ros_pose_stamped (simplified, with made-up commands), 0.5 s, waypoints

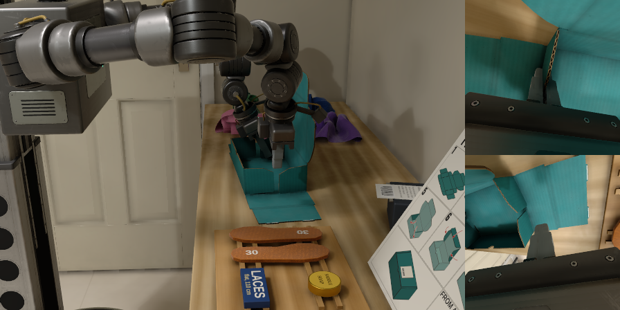R 556 -168 116, 0 28 -96, 5 -96 -28, 0. L 565 158 23, 44 2 -90, 4 -100 0, 2. Base. Camera 422 -1281 538, 3 94 -34, 100 -3 -1
right_pose: {position: {x: 0.5562, y: -0.1676, z: 0.1161}, orientation: {x: -0.990, y: -0.026, z: -0.003, w: 0.141}}
right_gripper: {position: 0.0000}
left_pose: {position: {x: 0.5649, y: 0.1583, z: 0.0227}, orientation: {x: -0.973, y: -0.021, z: -0.229, w: 0.005}}
left_gripper: {position: 0.0022}
base: {forward: 0.0000, left: 0.0000, turn_left: 0.000}

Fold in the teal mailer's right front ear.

right_pose: {position: {x: 0.5845, y: -0.2560, z: 0.0690}, orientation: {x: -0.975, y: -0.027, z: 0.006, w: 0.219}}
right_gripper: {position: 0.0004}
left_pose: {position: {x: 0.5659, y: 0.1586, z: 0.0185}, orientation: {x: -0.973, y: -0.022, z: -0.231, w: 0.005}}
left_gripper: {position: 0.0000}
